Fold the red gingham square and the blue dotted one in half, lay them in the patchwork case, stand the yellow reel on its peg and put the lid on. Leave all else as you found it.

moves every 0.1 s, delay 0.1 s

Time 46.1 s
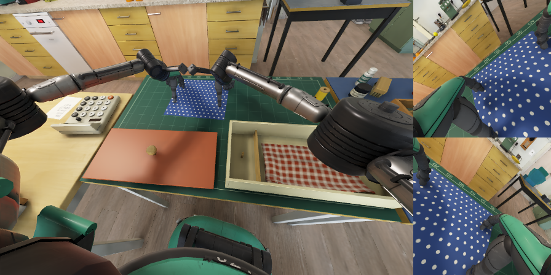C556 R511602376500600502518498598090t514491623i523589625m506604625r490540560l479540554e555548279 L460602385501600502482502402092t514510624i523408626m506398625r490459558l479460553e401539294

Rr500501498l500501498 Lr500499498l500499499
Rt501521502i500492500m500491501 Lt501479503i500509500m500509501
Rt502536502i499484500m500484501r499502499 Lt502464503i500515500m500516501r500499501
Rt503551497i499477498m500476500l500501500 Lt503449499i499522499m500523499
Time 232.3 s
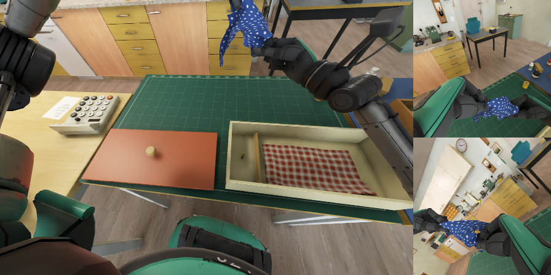C556 R532543345407505535535499594000t514546625i525549625m502549626r490543556l478542551e602578233 L515522353545588484467500405000t515455625i527451625m505452626r490457556l478458551e418523303

R516498500495494484500 L498509499
R515497500495494484500 L497509499
R515497500495495484500 L497508499
R514496500495495484500 L497507499
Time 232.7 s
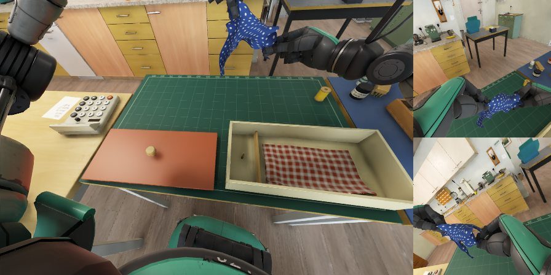C556 R539543345408528526527498596000t514546625i525550626m502548626r490543556l478542551e611563235 L515526353545588484467499405000t515455625i527451625m505452626r490457556l478458551e416524303

R512495500495494484500 L498508499
R510494500496494484500 L498509499
R509493501497495484500 L498509499
R509493501498495483500 L498508499
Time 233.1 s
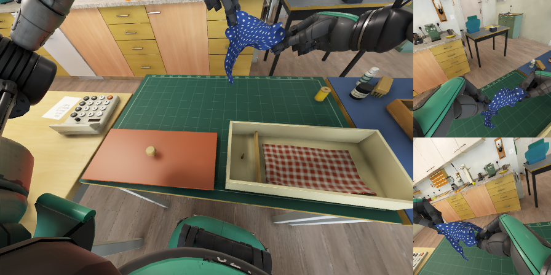C556 R544542345415550517519499598000t515547624i526551626m502548625r490543556l478542551e613555239 L514529353545588484467500405000t515455625i527451625m505452626r490457556l478458551e415526302

R508492501498495483500 L498508499
R507492501498495484500 L498509499
R507492501498495484500 L498509498501500499500
R508492501498495483500 L498508498e499502500
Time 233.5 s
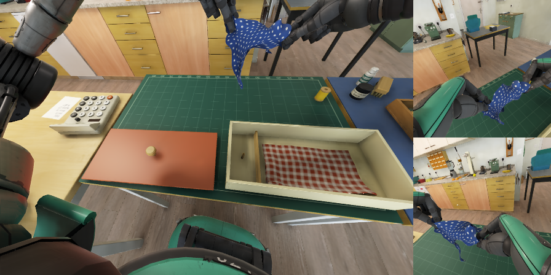C556 R548539346428569509511499599000t515548624i526551626m502547625r490543556l478542551e612548245 L513533354545588484468500405000t515455625i527451625m505452626r490457556l478458551e414528302

R507493500498495485500 L498507499
R506495500498496487500 L498506499
R504495500499497490500 L499505499
R503497500499498493500
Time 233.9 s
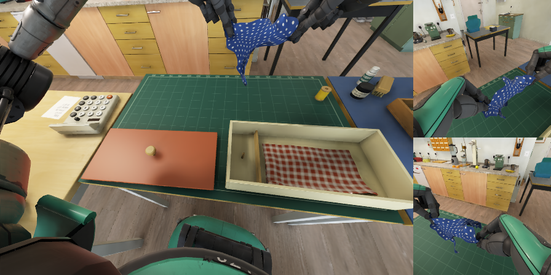C556 R552537346444583503504500600000t515548624i526551626m502547625r490543556l478542551e610541250 L513535353546588485468501405000t515455625i527451625m505452626r490457556l478458551e412528300

L499502498
R500500499500499499500
hold
hold
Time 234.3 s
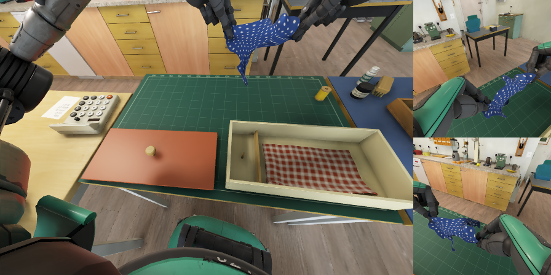C556 R552536346448585501502500600000t515548624i526552626m502547625r490543556l478542551e609538252 L512536353546588485468501405000t515455625i527451625m505452626r490457556l478458551e411529300

hold
hold
hold
hold
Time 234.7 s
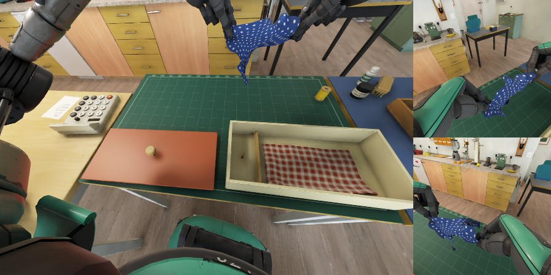C556 R552536346447585501503500600000t515548624i526552626m502547625r490543556l478542551e609538252 L512536353546588485468501405000t515455625i527451625m505452626r490457556l478458551e411529300

hold
hold
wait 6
R503500497 L496500500
R506500497 L493500500
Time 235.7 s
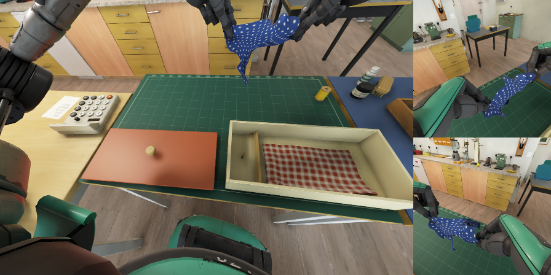C556 R552536346447585501503500600000t515548624i526552626m502547625r490543556l478542551e609538252 L512536353546588485468501405000t515455625i527451625m505452626r490457556l478458551e411529300

R508500497 L491500500
R508500497e501498498 L491500500
R509500496 L490500500
R508500497 L491500500
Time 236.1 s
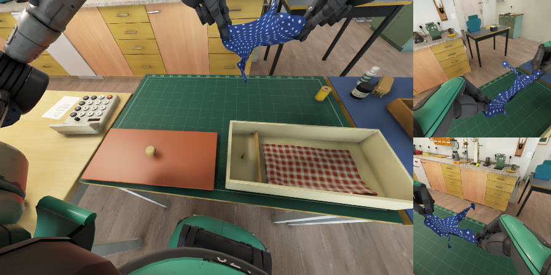C556 R555536346447585501503500600000t515548624i526552626m502547625r490543556l478542551e610538251 L509536354546588485468501405000t515455625i527451625m505452626r490457556l478458551e409529299

R505501498
hold
L499500499
hold
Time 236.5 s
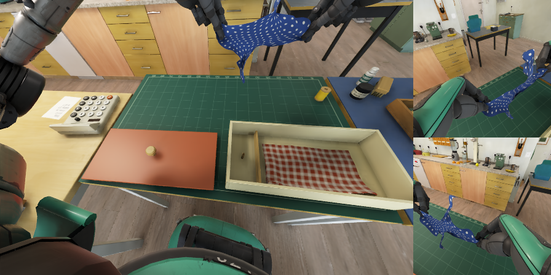C556 R558537345447585501503500600000t515548624i526552626m502547625r490543556l478542551e611538249 L507536354546587485468501405000t515455625i527451625m505452626r490457556l478458551e408529298

hold
hold
hold
hold
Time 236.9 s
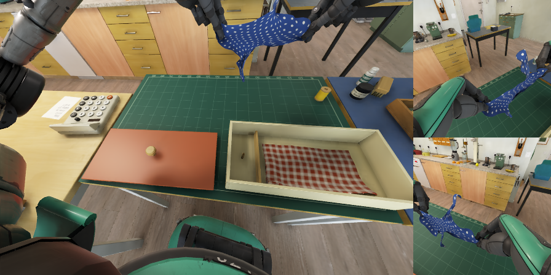C556 R558537345447585501503500600000t515548624i526552626m502547625r490543556l478542551e611538249 L507536355546588485468501405000t515455625i527451625m505452626r490457556l478458551e408529298

hold
hold
hold
hold
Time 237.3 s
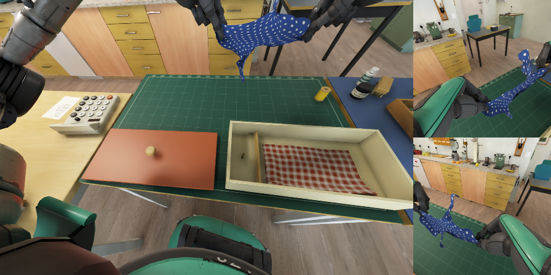C556 R558537345447585501503500600000t515548624i526552626m502547625r490543556l478542551e611538249 L507536355546588485468501405000t515455625i527451625m505452626r490457556l478458551e408529298

hold
hold
hold
R503500497 L496500499
R507500497 L493500500
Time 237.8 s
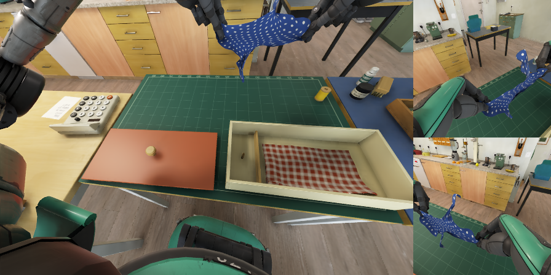C556 R558537345447585501503500600000t515548624i526552626m502547625r490543556l478542551e611538249 L507536355546588485468501405000t515455625i527451625m505452626r490457556l478458551e408529298

R509500497 L491500500
R509500497 L490500501
R508500496 L490500501
R507500497 L491500500
